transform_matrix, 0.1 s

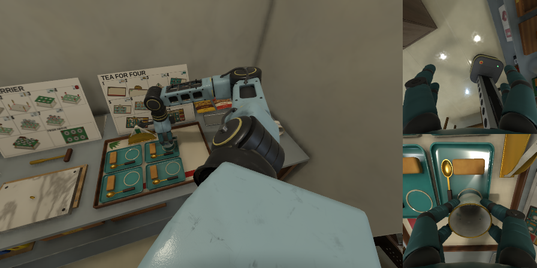R 404 -407 869, 0 -1 -100, 63 -78 1, 32, tips 19 -24 130, 19 25 131, -19 25 131, -19 -24 131. L 346 330 1032, 0 0 -100, 22 -98 0, 112, tips 19 66 131, 19 -66 131, -19 -66 131, -19 66 131. Base. Head -67 49. Camera 83 -72 1399, 26 -60 -75, -92 -40 0
right matrix: 0.777 0.630 0.000 0.404 0.630 -0.777 -0.006 -0.407 -0.004 0.005 -1.000 0.869; gripper: 0.032; thumb: 0.019 -0.024 0.130; index: 0.019 0.025 0.131; middle: -0.019 0.025 0.131; ring: -0.019 -0.024 0.131
left matrix: 0.975 0.222 0.000 0.346 0.222 -0.975 -0.002 0.330 0.000 0.002 -1.000 1.032; gripper: 0.112; thumb: 0.019 0.066 0.131; index: 0.019 -0.066 0.131; middle: -0.019 -0.066 0.131; ring: -0.019 0.066 0.131
base: 0.000 0.000 0.000
head: -1.162 0.852

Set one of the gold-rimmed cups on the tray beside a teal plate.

right matrix: 0.770 0.638 0.001 0.403 0.638 -0.770 -0.006 -0.407 -0.004 0.005 -1.000 0.866; gripper: 0.017; thumb: 0.019 -0.015 0.128; index: 0.019 0.011 0.127; middle: -0.019 0.012 0.127; ring: -0.019 -0.011 0.127
left matrix: 0.975 0.221 0.001 0.347 0.221 -0.975 -0.003 0.330 0.000 0.003 -1.000 1.032
